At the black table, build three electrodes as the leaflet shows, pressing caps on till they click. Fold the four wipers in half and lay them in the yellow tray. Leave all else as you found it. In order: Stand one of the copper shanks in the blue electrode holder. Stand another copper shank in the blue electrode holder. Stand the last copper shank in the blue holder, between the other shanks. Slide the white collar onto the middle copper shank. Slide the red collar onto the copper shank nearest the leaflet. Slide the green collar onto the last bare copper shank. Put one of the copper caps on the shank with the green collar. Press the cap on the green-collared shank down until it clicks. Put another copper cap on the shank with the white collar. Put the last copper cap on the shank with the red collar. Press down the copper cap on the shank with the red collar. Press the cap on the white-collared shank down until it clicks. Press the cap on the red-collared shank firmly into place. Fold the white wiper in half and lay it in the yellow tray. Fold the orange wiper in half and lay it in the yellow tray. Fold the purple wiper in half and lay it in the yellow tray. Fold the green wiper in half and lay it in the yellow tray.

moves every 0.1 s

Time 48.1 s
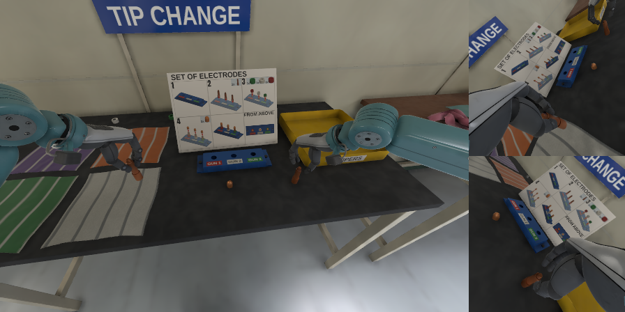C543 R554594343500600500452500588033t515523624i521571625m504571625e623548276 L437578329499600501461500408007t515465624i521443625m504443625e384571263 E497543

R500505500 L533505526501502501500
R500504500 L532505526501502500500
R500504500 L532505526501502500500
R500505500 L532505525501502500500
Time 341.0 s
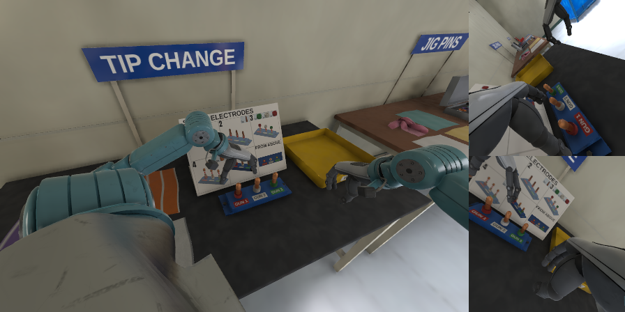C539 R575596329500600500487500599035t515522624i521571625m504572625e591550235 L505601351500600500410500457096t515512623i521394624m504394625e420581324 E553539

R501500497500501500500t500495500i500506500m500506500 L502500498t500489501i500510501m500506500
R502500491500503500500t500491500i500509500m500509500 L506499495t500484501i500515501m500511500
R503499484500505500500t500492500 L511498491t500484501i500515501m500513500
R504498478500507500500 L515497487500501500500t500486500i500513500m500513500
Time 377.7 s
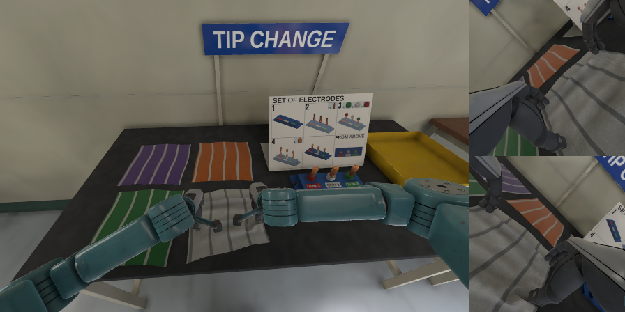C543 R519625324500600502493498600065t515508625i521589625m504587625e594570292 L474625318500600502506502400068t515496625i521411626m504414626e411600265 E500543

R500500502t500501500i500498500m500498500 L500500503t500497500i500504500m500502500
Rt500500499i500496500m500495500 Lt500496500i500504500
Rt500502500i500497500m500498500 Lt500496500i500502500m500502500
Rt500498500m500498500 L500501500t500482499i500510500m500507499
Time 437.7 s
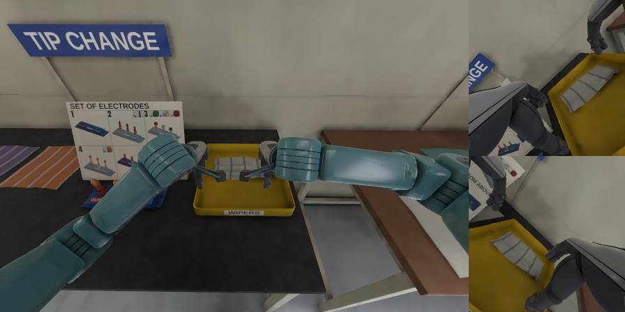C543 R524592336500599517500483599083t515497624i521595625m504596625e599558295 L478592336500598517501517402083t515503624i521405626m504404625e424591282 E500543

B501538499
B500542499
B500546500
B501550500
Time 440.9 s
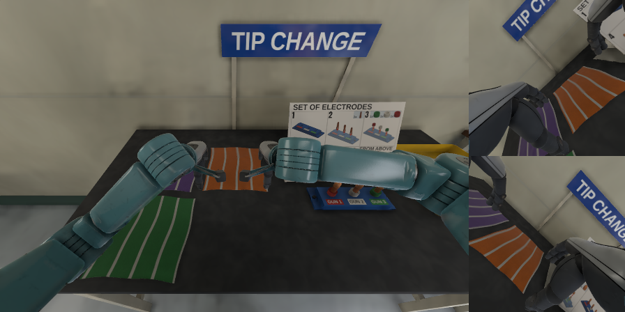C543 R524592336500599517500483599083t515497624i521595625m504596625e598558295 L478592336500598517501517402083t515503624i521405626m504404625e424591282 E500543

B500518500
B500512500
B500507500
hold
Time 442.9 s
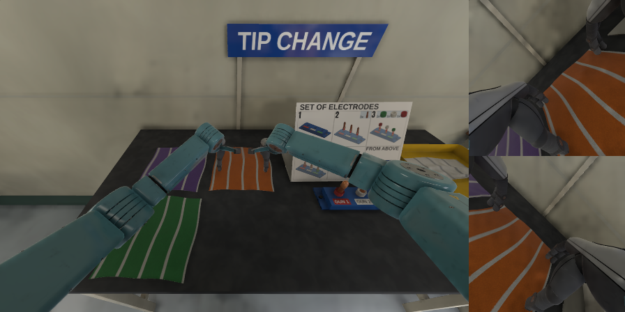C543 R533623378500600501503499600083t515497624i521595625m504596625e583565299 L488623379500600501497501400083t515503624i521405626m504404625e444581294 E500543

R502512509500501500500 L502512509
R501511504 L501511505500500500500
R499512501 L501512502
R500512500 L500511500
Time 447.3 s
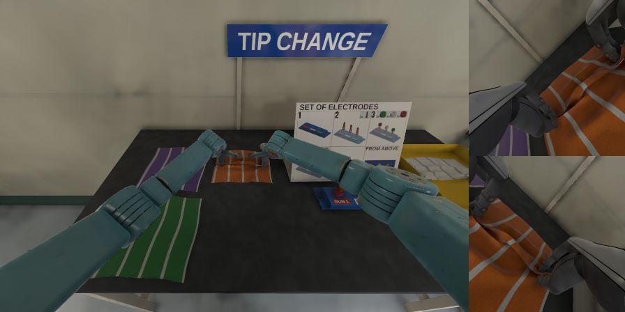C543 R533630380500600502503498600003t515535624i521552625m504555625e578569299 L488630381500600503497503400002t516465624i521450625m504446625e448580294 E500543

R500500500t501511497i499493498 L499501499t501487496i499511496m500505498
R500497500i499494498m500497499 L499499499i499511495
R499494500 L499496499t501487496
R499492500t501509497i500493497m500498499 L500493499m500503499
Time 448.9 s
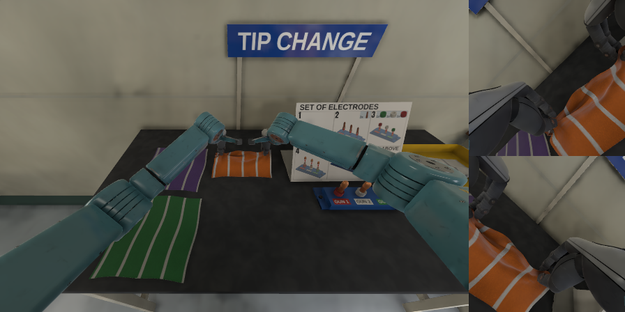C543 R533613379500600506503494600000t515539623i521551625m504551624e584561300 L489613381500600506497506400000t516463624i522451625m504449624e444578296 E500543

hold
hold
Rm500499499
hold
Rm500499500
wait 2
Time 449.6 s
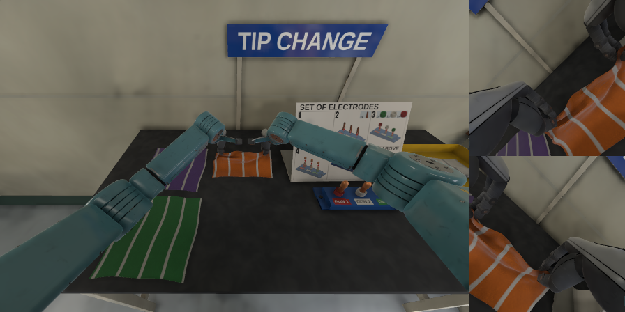C543 R533613379500600506503494600000t515538623i521551625m504551624e583561300 L489613381500600506497506400000t516463624i522451625m504449624e444578296 E500543

Rt501510497
hold
R500499500 L500499500
R500495500501500500500m500499499 L500495500501500500500
R500491499 L500491499
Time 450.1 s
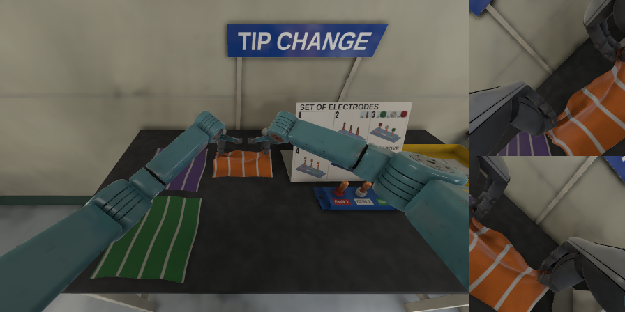C543 R532612379500600506503494600000t515539623i521552625m504551624e584561300 L489612381500600507497507400000t516463624i522451625m504449624e444577296 E500543

R500487498502500500500i499491497 L500488498502500500500
R500484497 L499484497
R499482494502499500500 L498482494502499500500
R498480491503499500500m500499500 L498480491502499500500
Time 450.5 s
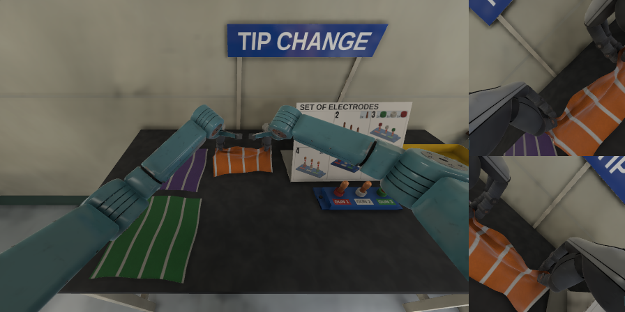C543 R532604377500600509502491600000t515538623i521551625m504550623e586559299 L488604379500599510498510401000t516463624i522451625m504449624e442577296 E500543

R498479488503500500500 L498479487503500500500
R498478484503500500500e511490498 L498478483503500500500
R497479480502499500500t501511497m500498500 L496479479502499500500
R496480477502499499500 L496480476502499500500
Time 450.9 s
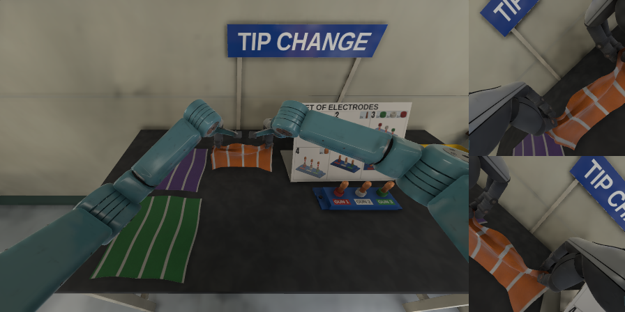C543 R531596372500599513502487599000t515538624i521551625m504550624e591556298 L487596373500599514498514401000t516463624i522451625m504449624e438579295 E500543

R495481473503500499500t501511496 L495482473503500500500
R494482470503500500500t501512496i499490496 L495483470503500500500e480501498
R495484466502500500500 L494484465502499500500e477498499
R494486463502499500500 L494485462502499500500e481501496
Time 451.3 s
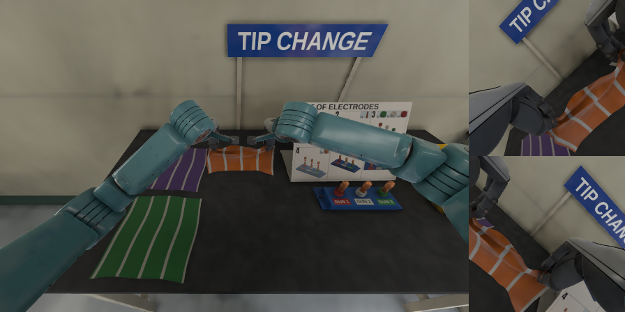C543 R529587357500598519501481598000t515539624i521551625m504549624e596554296 L485587358501598519499519402000t516463624i522451625m504449624e430580293 E500543

R493487459503499500500m501498499 L493487458502499500500
R492488457e505497498 L493488456502500501500
R493490459502500500500e501496500 L492490458502500501500
R493492463m500498499e498497502 L493492461501499500500
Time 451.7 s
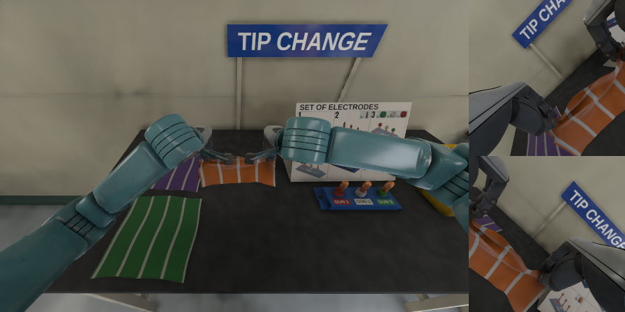C543 R526583340500597523501477597000t515539624i521551625m505550624e598553295 L482583340500597524500524403000t516463624i522451625m504449624e424583290 E500543

R494495467501500499500e496499503 L494494466501499500500
R495496472501499499500e495499503 L496495472e490493501
R496497479 L498497479e481477509
R497498486500500500500 L498498486i498511496e480473510
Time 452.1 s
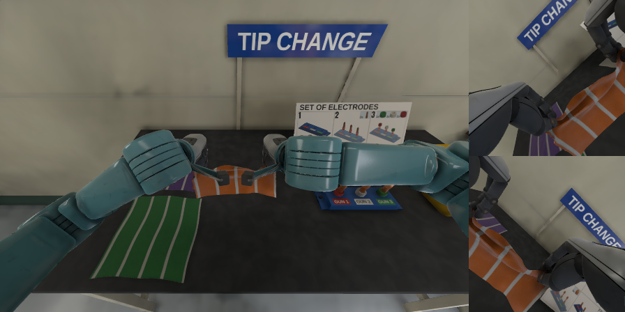C543 R524581329500597525500475597000t515539624i521551625m504549624e597553296 L480581329500597525500525403000t516463624i522451625m504449624e419581290 E500543

L498500493e488484506
R499500498 L499500498500500500500
R500500500 L500500500
Lm500502499
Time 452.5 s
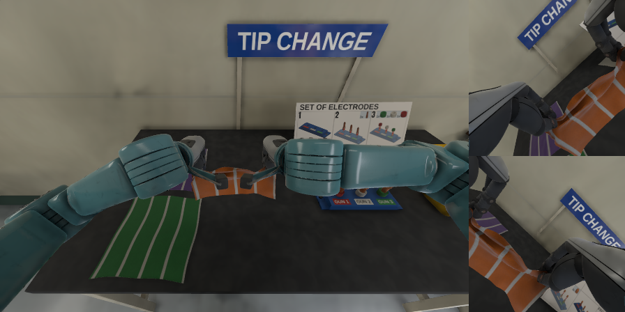C543 R524581328500597525500475597000t515539624i521551625m504549624e596553297 L480581328500597525500525403000t516464624i521451625m504450624e416576291 E500543

hold
hold
hold
hold
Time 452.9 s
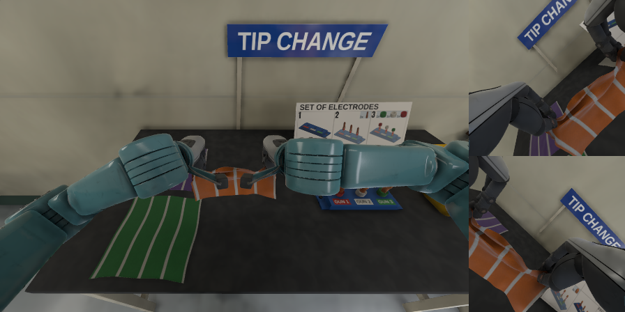C543 R524581328500597525500475597000t515539624i521551625m504549624e596553297 L480581328500597525500525403000t516464624i521452625m504450624e416576291 E500543

hold
hold
hold
B500498500
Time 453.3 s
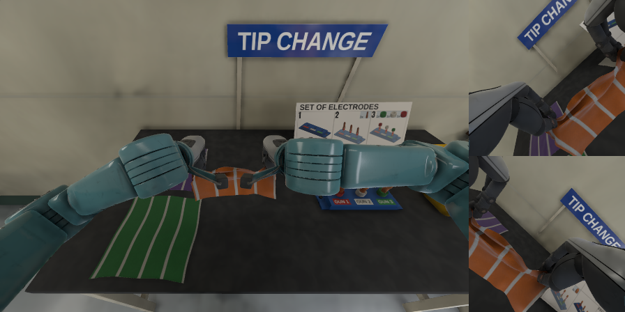C543 R524581328500597525500475597000t515539624i521551625m504549624e596553297 L480581328500597525500525403000t516464624i521452625m504450624e416576291 E500543

B500493500
B500486500
B499480500
B499475500
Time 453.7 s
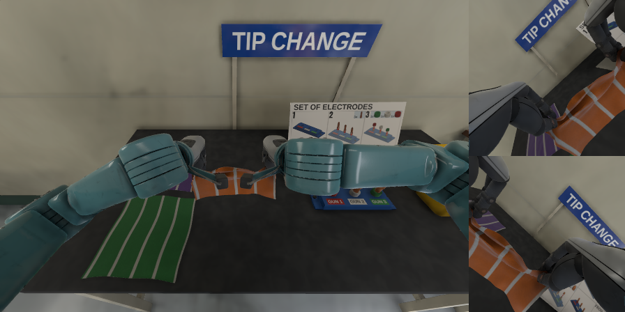C543 R524581328500597525500475597000t515539624i521551625m504549624e596553296 L480581328500597525500525403000t516464624i521452625m504450624e416576291 E500543

B499470500
B499465500
B499461501
B499456501
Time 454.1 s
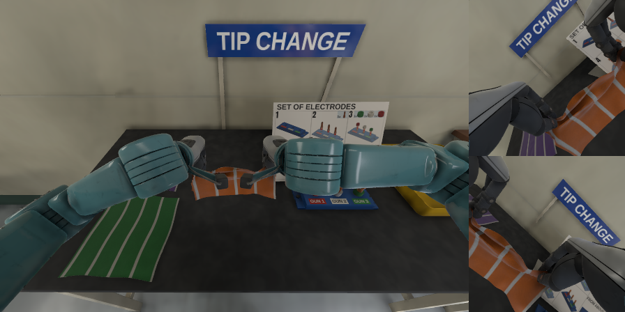C543 R524581328500597525500475597000t515539624i521551625m504549624e594553297 L480581328500597525500525403000t516464624i521452625m504450624e414576291 E500543

B499452500
B498448500
B498444500
B498441501
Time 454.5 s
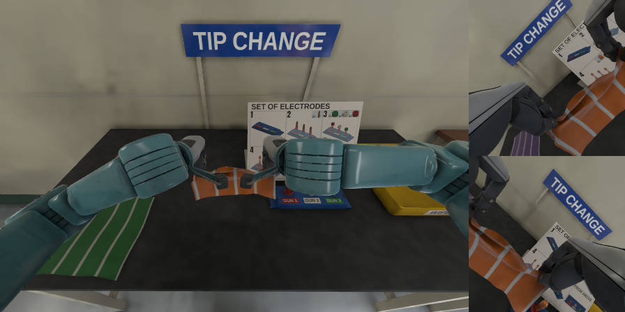C543 R524581328500597525500475597000t515539624i521551625m504549624e593553297 L480581328500597525500525403000t516464624i521452625m504450624e413576291 E500543

B499438501
B498435500
B498433500
B498431500
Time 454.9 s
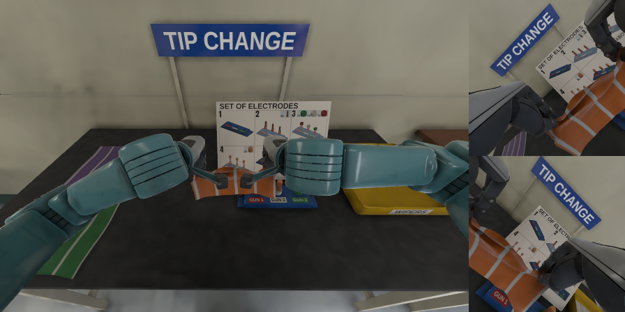C543 R524581328500597525500475597000t515539624i521551625m504549624e592553297 L480581328500597525500525403000t516464624i521452625m504450624e412576291 E500543

B498430501
B498429501
B498428500
B498428500
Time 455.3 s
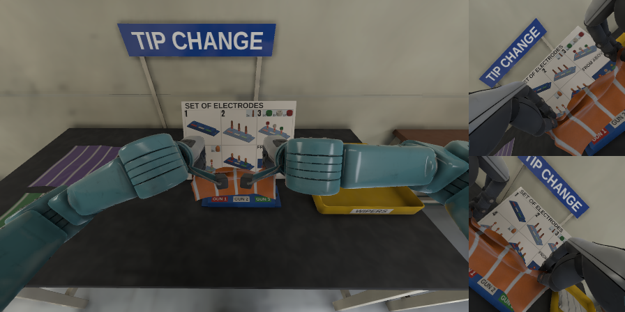C543 R524581328500597525500475597000t515539624i521551625m504549624e592553297 L480581328500597525500525403000t516464624i521452625m504450624e412576291 E500543

B498429501
B498430501
B498431500
B498432500
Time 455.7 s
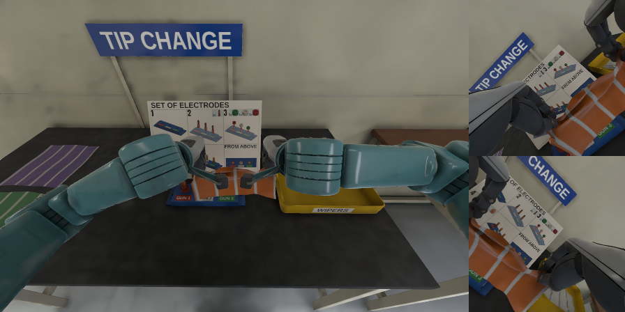C543 R524581328500597525500475597000t515539624i521551625m504549624e592553297 L480581328500597525500525403000t516464624i521452625m504450624e412576291 E500543

B498434501
B498437501
B498440500
B499443500
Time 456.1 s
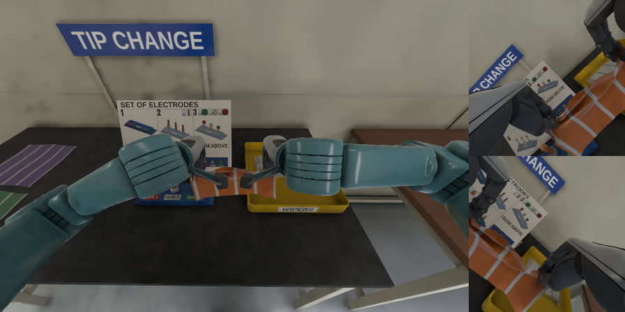C543 R524581328500597525500475597000t515539624i521551625m504549624e593553297 L480581328500597525500525403000t516464624i521452625m504450624e413576291 E500543

B499446500
B499450500
B498454501
B499459501
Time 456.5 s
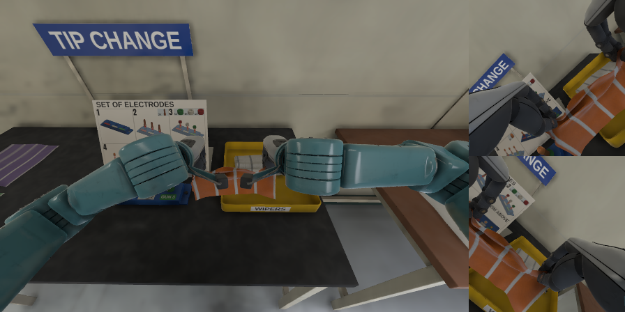C543 R524581328500597525500475597000t515539624i521551625m504549624e596553297 L480581328500597525500525403000t516464624i521452625m504450624e416576291 E500543

B499463500
B499468500
B499473500
B499479500
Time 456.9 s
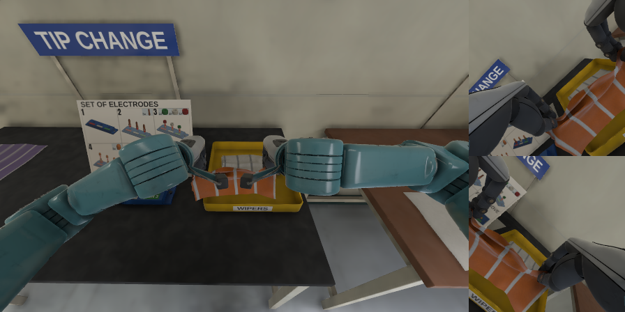C543 R524581328500597525500475597000t515539624i521551625m504549624e595553297 L480581328500597525500525403000t516464624i521452625m504450624e415576291 E500543

B500485500
B500490500
B500495500
hold
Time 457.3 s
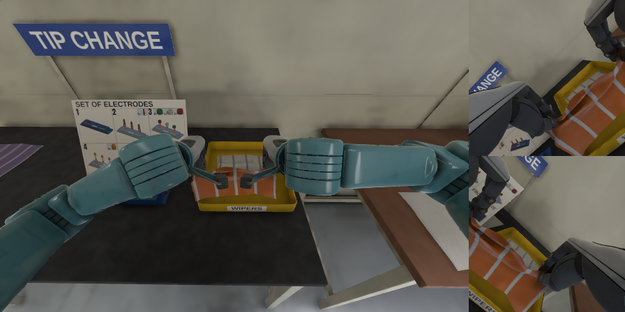C543 R524581328500597525500475597000t515539624i521551625m504549624e596553297 L480581328500597525500525403000t516464624i521452625m504450624e416576291 E500543

hold
hold
hold
hold
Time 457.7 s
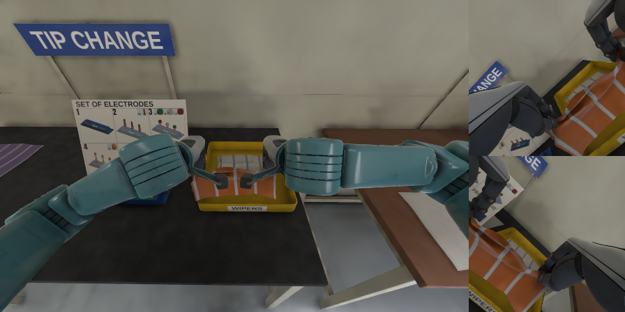C543 R524581328500597525500475597000t515539624i521551625m504549624e596553297 L480581328500597525500525403000t516464624i521452625m504450624e416576291 E500543

hold
hold
hold
R501502506 L501501506
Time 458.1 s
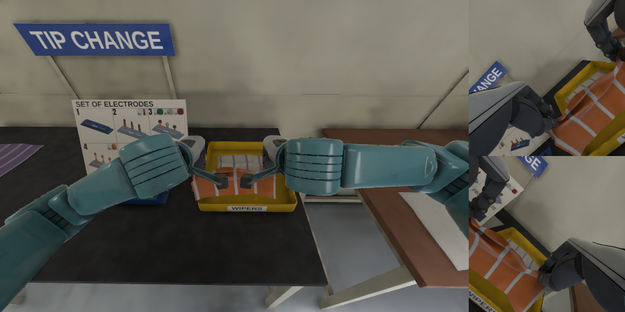C543 R524581328500597525500475597000t515539624i521551625m504549624e596553297 L480581328500597525500525403000t516464624i521452625m504450624e416576291 E500543

R502504513 L502503513
R503505519501500500500 L503505519501500500500
R504506523 L504506523
R505508528 L505507529
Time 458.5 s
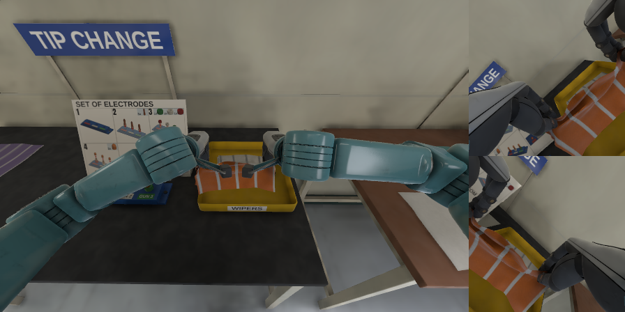C543 R525583337500597525500475597000t515539624i521551625m504549624e598554296 L481583337500597525500525403000t516464624i521452625m504450624e416576292 E500543

R506509533501500500500 L505508533501500500500
R506510538502500500500e501501499 L506509537502500500500
R506511540e500501500 L507509540502501500500
R507511541502500501500e497501501 L507510541502501500500
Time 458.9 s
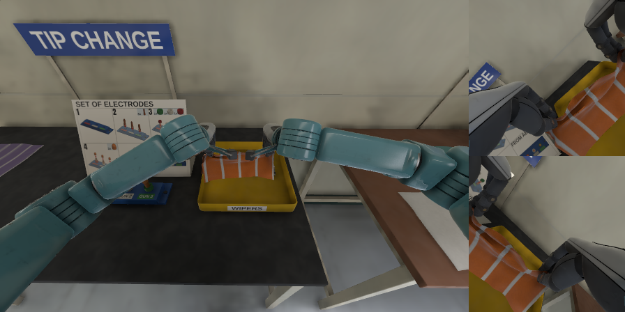C543 R527587351501596526500474596000t515539624i521551625m504549624e598554295 L483586351499596527500527404000t515464624i521452625m504450624e419575293 E500543

R507511541502500501500 L506510542
R506511541502500500500 L506510542502500499500
R506511541502500500500 L507510541502500499500e514494507
R506511541 L507510541e516492508
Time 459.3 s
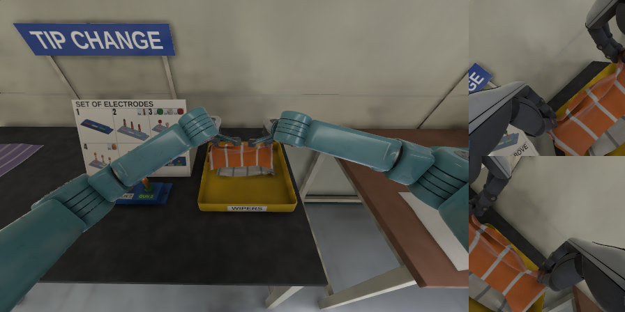C543 R531592371501596528500472596000t515539624i521551625m504549624e595556296 L486591371500596528500528404000t515464624i521452625m504450624e425573296 E500543

R507511541502500501500 L507509541503501500500e519492508
R506511541503500501500 L507510541e522492507
R506511540 L507510541e526490507
R505510537502500500500 L506509537502500499500e527489507
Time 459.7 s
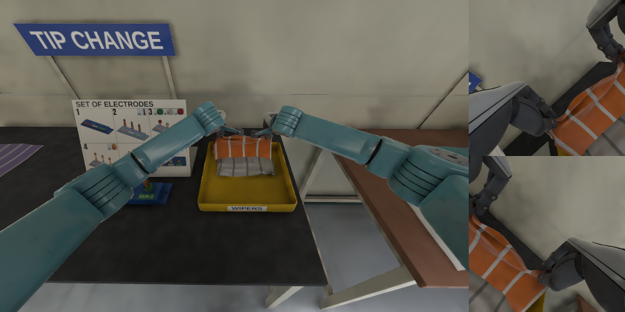C543 R533597388500595530501470595000t515539624i521551625m504549624e588557299 L489596388500595530499530405000t515464624i521452625m504450624e435569300 E500543

R505508532502500500500 L506507533e526489506
R504506526 L505506527502500500500e525488505
R503506522502500500500 L504505522502500500500
R501504517 L503503517
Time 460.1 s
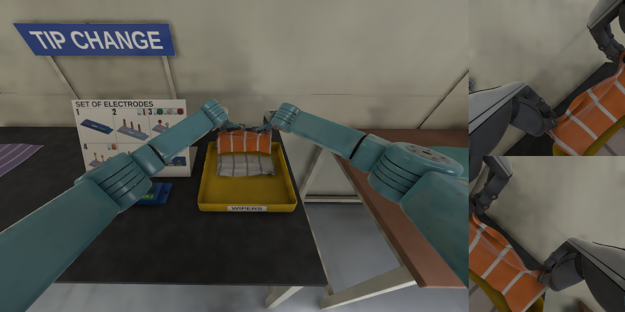C543 R535600399500595532501468595000t515539624i521551625m504549624e580557302 L491598399500595532499532405000t515464624i521452625m504450624e446564302 E500543

R501503511 L502502512
R501501506 L502501506
hold
hold
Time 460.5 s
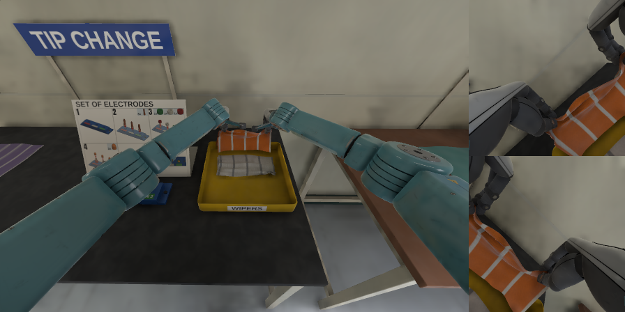C543 R535601401500595532501468595000t515539624i521551625m504549624e577557302 L491598402500595532499532405000t515464624i521452625m504450624e450562302 E500543

hold
hold
hold
hold
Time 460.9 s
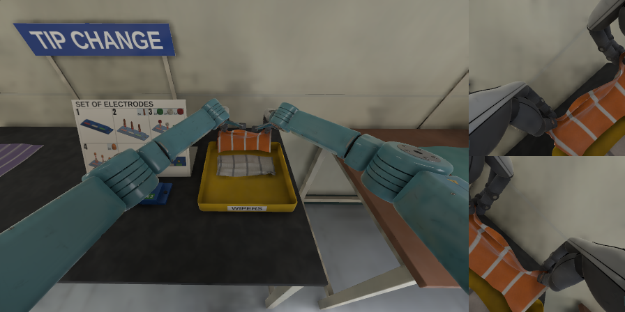C543 R535601401500595533501467595000t515539624i521551625m504549624e577557302 L491598402500595532499532405000t515464624i521452625m504450624e450562302 E500543

hold
hold
hold
hold
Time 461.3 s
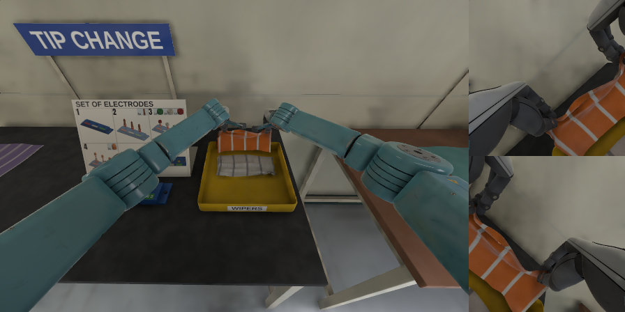C543 R535601401500595532501468595000t515539624i521551625m504549624e577557302 L491598402500595532499532405000t515464624i521452625m504450624e450562302 E500543

hold
hold
hold
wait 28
R500500496 L500500496
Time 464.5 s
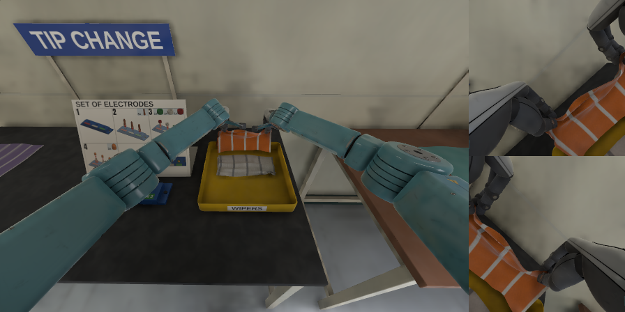C543 R535601401500595533501467595000t515539624i521551625m504549624e577557302 L491598401500595532499532405000t515464624i521452625m504450624e450562302 E500543

R500500491 L500501492501500500500
R500503488501500500500 L499504488
R499507487 L499508486
R500511484501500500500 L499512484501500500500
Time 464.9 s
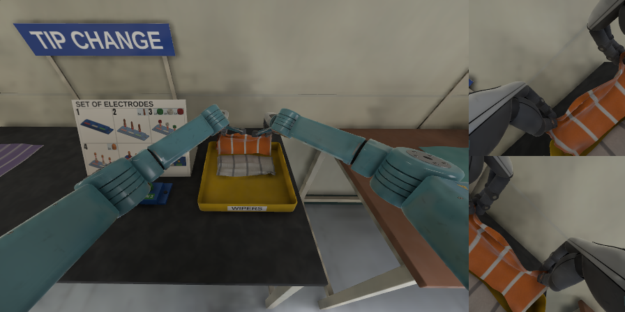C543 R535603396500594534501466594000t515539624i521551625m504549624e582559301 L491601396500594534499533406000t515464624i521452625m504450624e445567301 E500543

R500513482 L500515482
R500516481501500500500e513508493 L500517481501500500500
R499517481 L500519480501500500500
R499519480501500500500 L500520480501500500500
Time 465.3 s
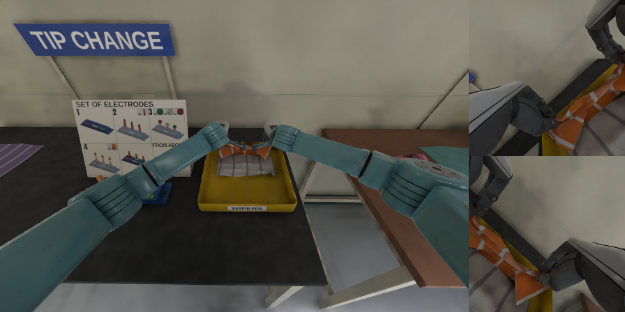C543 R535609388500594535501465594000t515539624i521551625m504549624e587563298 L491608388500594535499535406000t515464624i521452625m504450624e439575297 E500543

R500518480 L499521480501500500500
R500519480501500500500 L500521480501500500500
R500519480501500500500 L500521480501500500500
R500518480501500500500 L500520481501500500500e491513490
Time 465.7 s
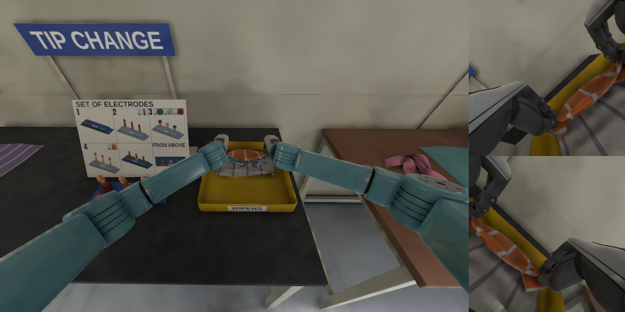C543 R535616380500593537501463593000t515538624i521551625m504549624e592569294 L491616381500593537499537407000t515464624i521452625m504450624e434582292 E500543

R500517482501500500500 L500520482501500500500e491512491
R499516484501500500500 L500518484501500500500
R500515485501500500500 L500517486501500500500
R500512489e503505495 L500512489
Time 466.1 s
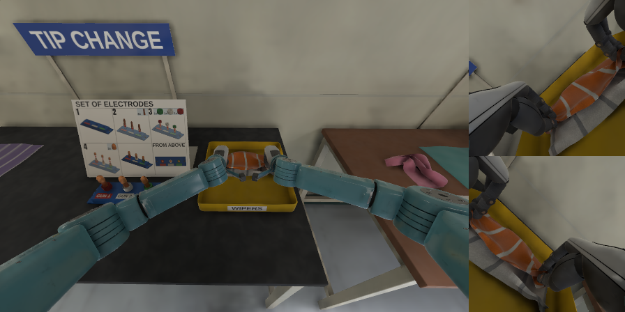C543 R535624372500592539501461592000t515538624i521551625m504549624e594574290 L491624373500592539499539408000t515464624i521452625m504450624e431587288 E500543

R499509492e501502498 L500509491
R499505496 L500506496
R500502498 L500503499
hold
